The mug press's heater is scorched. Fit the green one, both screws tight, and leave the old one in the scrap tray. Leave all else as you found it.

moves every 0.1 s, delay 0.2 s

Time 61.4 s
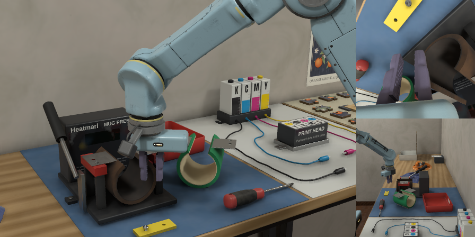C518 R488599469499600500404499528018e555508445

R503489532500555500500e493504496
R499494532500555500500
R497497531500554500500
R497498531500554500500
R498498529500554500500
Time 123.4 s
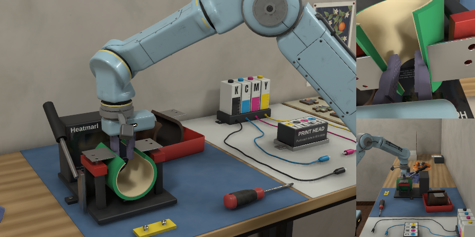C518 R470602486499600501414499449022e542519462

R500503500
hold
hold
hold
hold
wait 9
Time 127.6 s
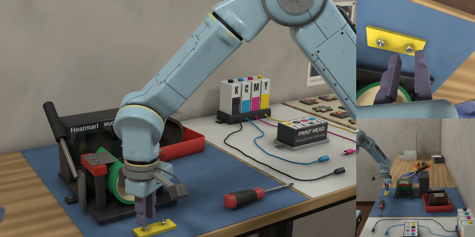C518 R485619453499600500452500412020e547514452

hold
R500501500
R500503500
R500507500
R500508500
R501508501
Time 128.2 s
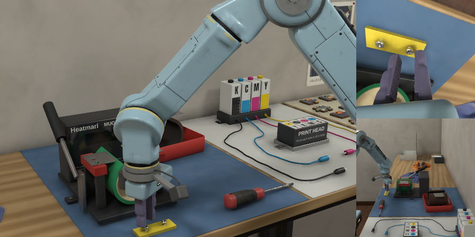C518 R485620453499600500452500413020e546515452

R501505501
R501503502
hold
R500500500500500500480
hold
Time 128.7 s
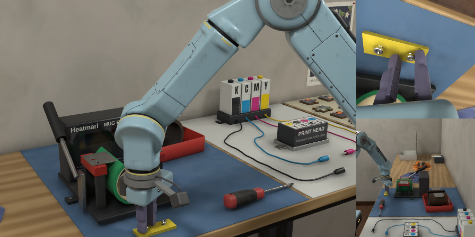C518 R486623453499600500452500413020e545515453

hold
hold
hold
hold
hold
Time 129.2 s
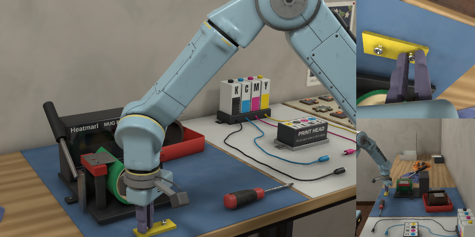C518 R486623453499600500452500413009e545515452

R500497500
R500493501500498500500
R499482502500491500500
R497471503500482500500
R492461506500471500500
R488457510500462500500
R485462514500458500500
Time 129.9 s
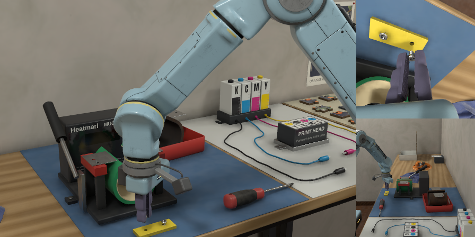C518 R485613454499600500470500405009e550512455

R482468516500457500500
R480474517500456500500
R481482517500454500500
R482489518500453500500
R483494518500453500500
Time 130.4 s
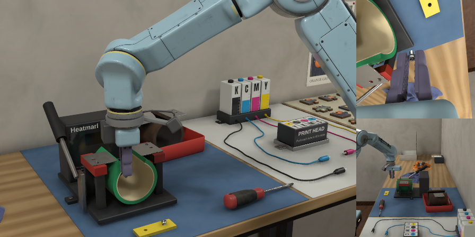C518 R476594462499600500548501412009e551513464

R484497518500453500500
R484498517500453500500
R484499517500455500500
R485499518500454500500
R486501516500453500500
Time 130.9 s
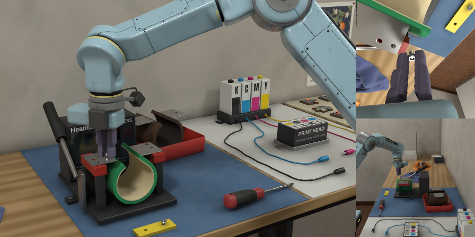C518 R466591472500600501598501482009e545521474

R487503514500452501500e491519523
R490504510500460501500e494519524
R495504507500474500500e496512515
R498503502500485500500e498505506
R499502500500494500500
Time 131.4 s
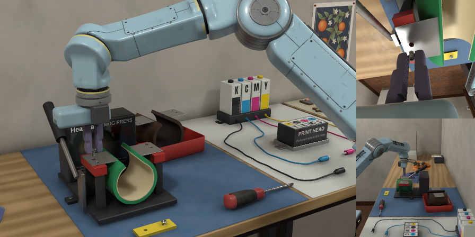C518 R460592480499600500581501558009e541529484

hold
hold
hold
R501501500
R501503500
R500505501
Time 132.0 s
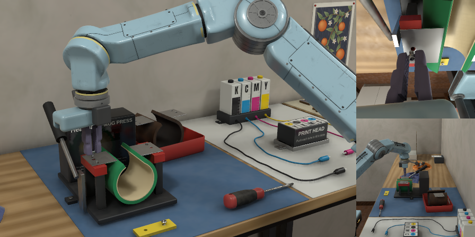C518 R460593480499600501576500565009e540530485

R500505500
R500505500
R500505500
hold
hold
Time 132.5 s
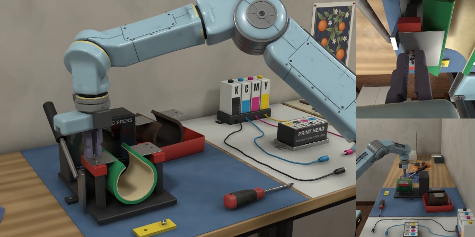C518 R460596480499600501576500565010e540530485

R500501499499512500500
R501501499499526500500
R501501498500537500500
R501501498500545500500
R500501498500549500500
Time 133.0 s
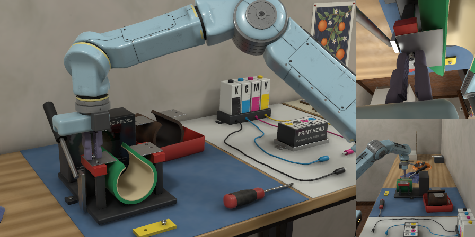C518 R460596480499600500590501543010e540529483

R500501498500550499500
R499501498500550500500
R499501498500551500500
R498501498500553500500
R498501498500553500500
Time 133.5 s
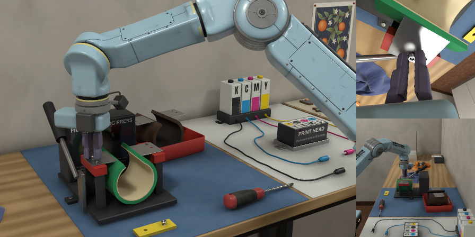C518 R460596478498600500588501453009e540527478

R498501499500552500500
R497501499500552500500
R497501500500552500500
R497501500500554500500
R497501501500554500500
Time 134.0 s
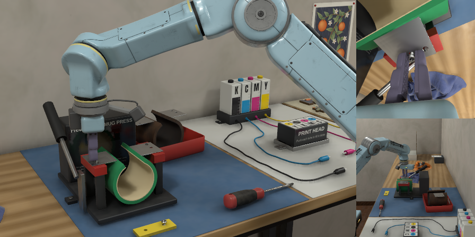C518 R459596478498600501508501400009e538526471

R497501501499554500500e496502492
R498501502499554500500
R498501502500555500500
R499501503500555500500
R499501503500556500500
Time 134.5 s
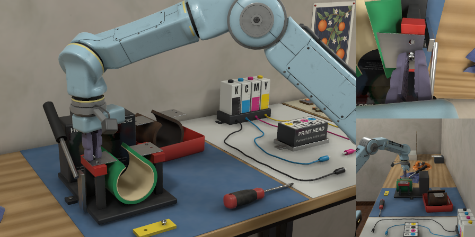C518 R458596478499600500419499442009e536526465

R500501503500555500500
R500501503500554500500
R501501503500554500500
R501501502500555500500
R502501502500556500500
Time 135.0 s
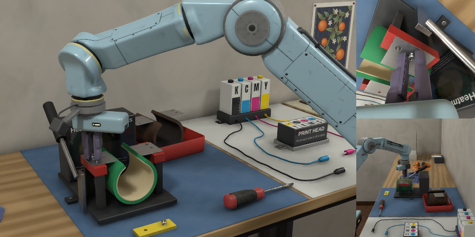C518 R458596479499600500409499541009e534526458

R502501502500554500500
R502501501500554500500
R502501501500555500500
R503501500500556500500
R502501500500553500500
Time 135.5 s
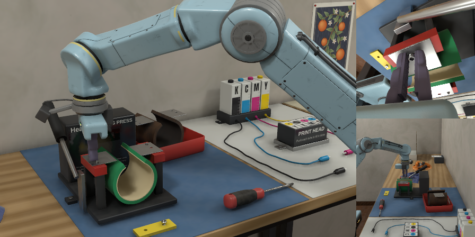C518 R459596480500600500491500600010e532527451

R502501499500543500500
R501501499500531500500e496504486
R501499500500516500500
R500498500501505500500e498503493
hold
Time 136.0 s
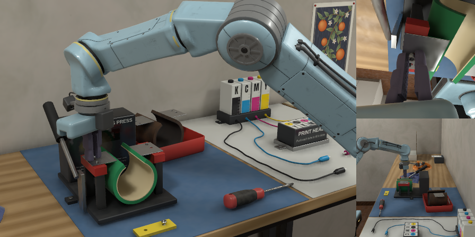C518 R460596480499600499565501576009e531529444

hold
R500498500500499500510
R501498501500499500508
R501498501500498500500e499501496
R501498502500488500500e498502496
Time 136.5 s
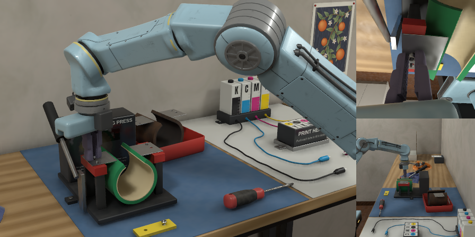C518 R460596480499600500566500575018e531529443

R499497501500475500500
R498497502500460500500
R497498501500449500500
R496500501500445500500
R496500500500443500500
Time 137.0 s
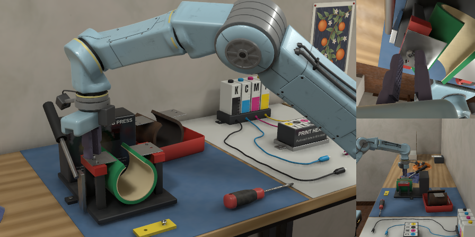C518 R459595481499600500525500597018e531528446

R496500499500443500500
R496500498500443500500
R497500497500443499500
R498500497500442499500
R499500496500443500500
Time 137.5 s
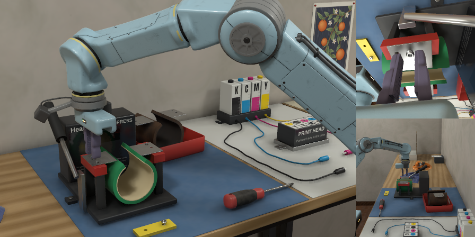C518 R457594480499600500427499568018e533527454

R499500496500444500500
R500500496500443500500
R501500497500443500500
R502500497500445500500
R502500497500445500500
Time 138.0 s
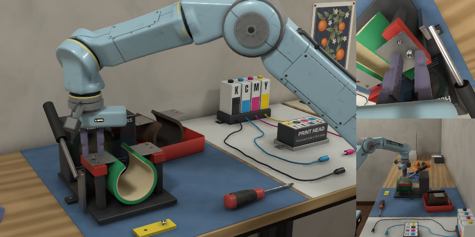C518 R457594478499600500406499466018e535526461

R503500498500446500500
R504500498500447500500
R504500499500446500500
R503501500500447500500
R503500501501445500500
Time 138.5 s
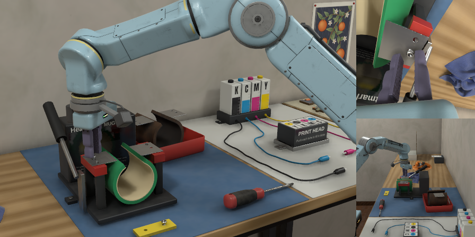C518 R458594477499600500481500402018e538525467

R504500501501446500500
R504500502500447500500
R503500503500448500500
R502500503500448500500
R501500503500449500500
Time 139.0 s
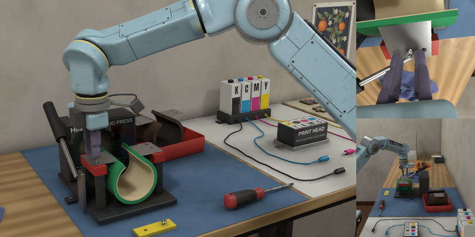C518 R460594478499600501574501433018e540525474

R500500503500449500500
R500500503500449500500
R500500504500448500500
R499502504500450500500
R498503502500452500500
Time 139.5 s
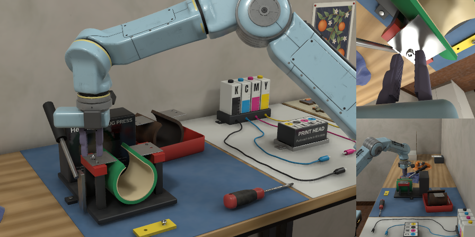C518 R461594479499600501597501524018e541527480

R498503502500458499500e498509512
R498503502500466499500
R498504501499478500500
R499502498500491500482
R499500498500498500500
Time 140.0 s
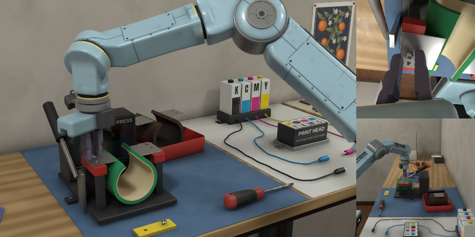C518 R460596481499600500552500585018e540531485

R499500498
hold
hold
R500500500500508500500
R501500500500520500500
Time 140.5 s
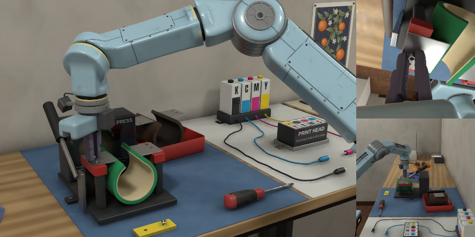C518 R459596480499600500548500587009e540531485

R501500499500532500500
R501500499500542500500
R501500498500548500500
R501500498500550500500
R501500498500551500500
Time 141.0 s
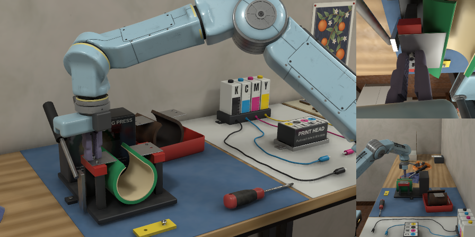C518 R460596480499600500587501550009e540529482

R500500498500551500500
R500500498500553500500
R499500498500552499500
R499500498500552499500
R499500498501553500500
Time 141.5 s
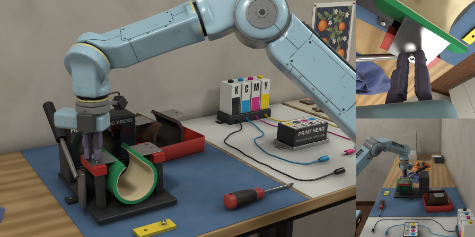C518 R460596479498600500590501456009e539526475

R498500499501553500500
R498500499500553500500
R498500499500553500500
R498500500500554500500
R498500500500554500500
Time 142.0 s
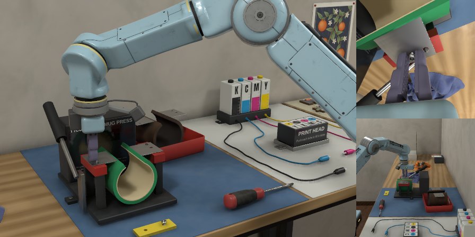C518 R459596478499600501509501400009e538525468

R498500501500555500500
R498500501499554500500
R499500502499554500500
R499500502500554500500
R499500502500553500500
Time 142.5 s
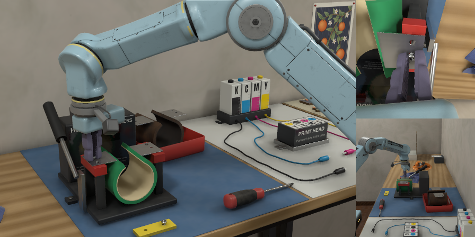C518 R458596478499600500419499441009e535526462

R500500502500554500500
R500500502500556500500
R501500502500558500500
R501500502500557500500
R502500502500557500500
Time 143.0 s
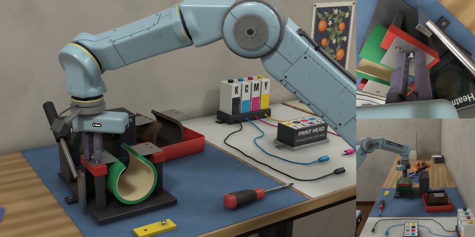C518 R458596479500600501408499540009e533527455

R502500501500557500500
R503500501500557500500
R503500500500557501500e498501488
R503500500500557500500
R503500499500553500500
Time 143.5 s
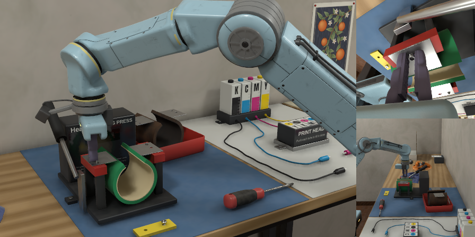C518 R459597480500600500493500600009e532528447

R502500499500543500500
R502500499500530500500
R501500500500515500500e498503492
hold
hold
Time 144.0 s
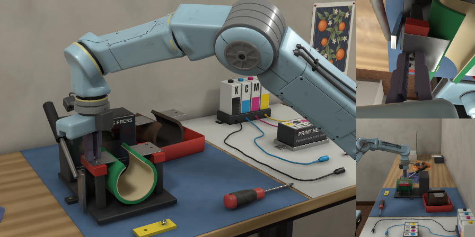C518 R460597480499600500565501576009e530530441

R501499501500499500510
R502498502501497500508
R501496502501488500500
R499495501500475500500
R498497502500460500500
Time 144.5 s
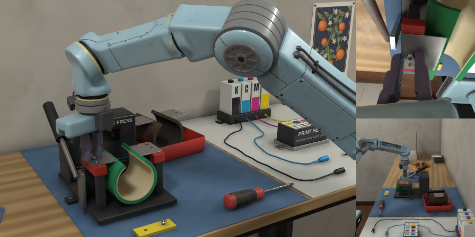C518 R460596480499600500563500578018e531530442

R497499502500449500500
R496500500500444499500
R496500500500443500500
R496500499500443500500
R496500498500442500500
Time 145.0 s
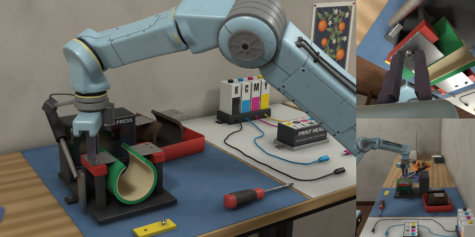C518 R459595481499600500482500598018e532527450

R497500497500444499500
R498500497500444499500
R499500496500444500500
R499500496500444500500
R500500496500445500500
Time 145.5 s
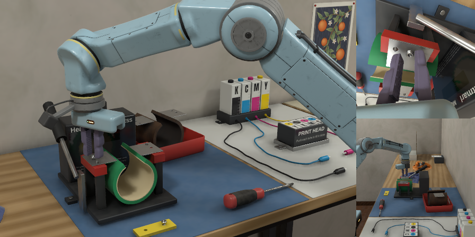C518 R457595480499600500405499530018e534527457

R501500497500445500500
R502500497500446500500
R502500497500446499500
R503500497500446499500
R503500498500445500500
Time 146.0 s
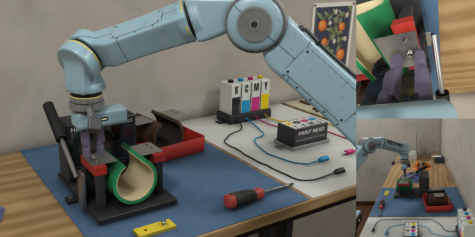C518 R457595478499600500426499433018e536526463

R504500499500445500500
R504500500500447500500
R504500501500446500500
R503500501500446500500
R503500502500446500500
